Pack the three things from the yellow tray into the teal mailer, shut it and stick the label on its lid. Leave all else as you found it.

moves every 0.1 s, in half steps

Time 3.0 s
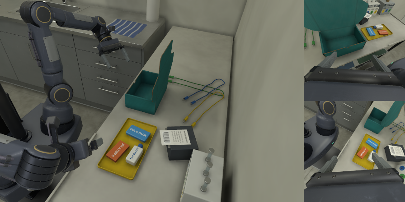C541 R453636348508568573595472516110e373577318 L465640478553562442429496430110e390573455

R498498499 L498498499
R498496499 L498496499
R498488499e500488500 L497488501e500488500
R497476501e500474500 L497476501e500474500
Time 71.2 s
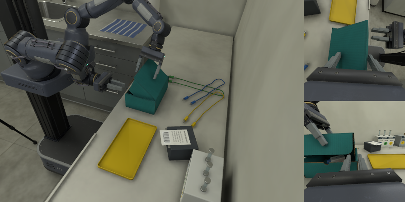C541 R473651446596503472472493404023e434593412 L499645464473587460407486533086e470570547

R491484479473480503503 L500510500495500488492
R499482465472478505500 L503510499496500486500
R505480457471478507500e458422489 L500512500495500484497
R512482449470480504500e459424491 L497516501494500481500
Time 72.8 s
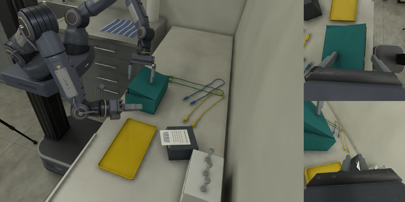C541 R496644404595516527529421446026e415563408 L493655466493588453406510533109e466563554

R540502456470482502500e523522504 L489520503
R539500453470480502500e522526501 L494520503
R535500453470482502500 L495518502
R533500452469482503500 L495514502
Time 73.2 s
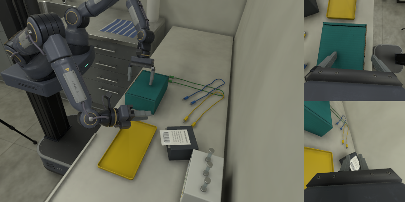C541 R506645392589526537537411473026e419568409 L492659466491588453406508533109e467565553

R533500452469482503500 L496510503
R530498453470484502500
R527498455471484503500
R521496466476488503500
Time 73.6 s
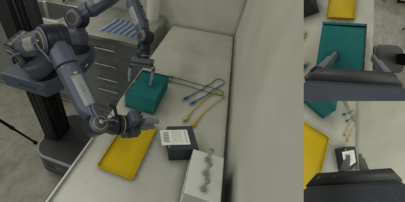C541 R512645382583537541541409499026e423576407 L492659466492588453406509533109e467565553

R515496476481490501500
R507498488
hold
hold
R499498502498500499500
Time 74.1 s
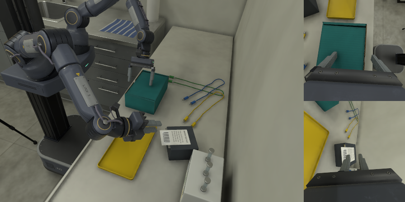C541 R514645379582540541541409505026e424579407 L492659466492588453406509533109e467565553

hold
hold
R499518502 L495484502
R500536500 L496462503501500503460
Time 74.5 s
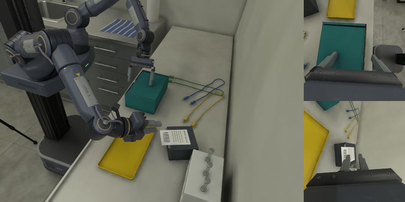C541 R514646379582540541541409506026e425580407 L492658466491588453406508533109e467565553

R498526499 L507450508499496502460e490484515
L519452519499490502460e491488525
L541466541496480503500e493494533
L564478558494472503460
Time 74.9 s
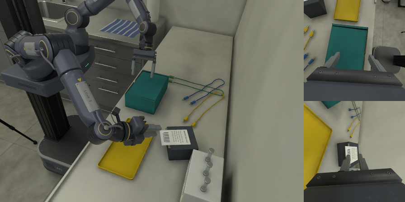C541 R514650379582540541541409506026e425582406 L497649470494587452403507525083e464561559

L574484565493468505460
L576484569493466505460
L576482569494466503460
L573482567494468503460
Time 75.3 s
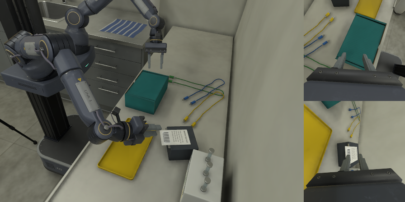C541 R514650379582540541541409506026e425582406 L514645485504585447400504500044e463561568

L574484565494468503460
L572486564494468503470e503514527
L556488551495474502500
L539492537496482503500
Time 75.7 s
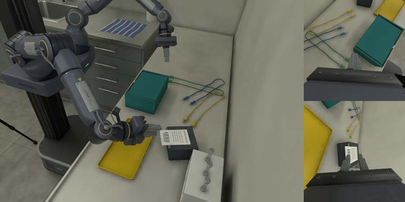C541 R514650379582540541541409506026e425582406 L529642498514582445403501477000e462563573

L521494520497490501500
hold
hold
hold
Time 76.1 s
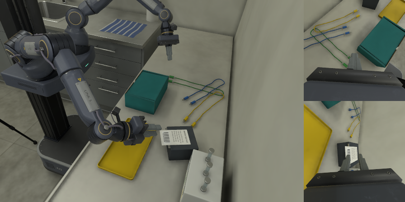C541 R514650379582540541541409506026e425582406 L532642501516582445404500473000e462563574

hold
hold
L496500500
hold
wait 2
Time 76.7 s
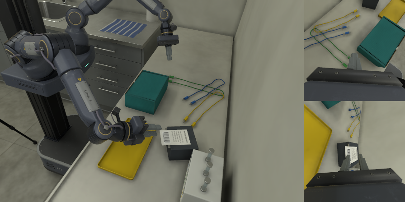C541 R514650379582540541541409506026e425582406 L531642500516582445404500473000e462563574

R501516503
R503534504
R505542503
R508540502
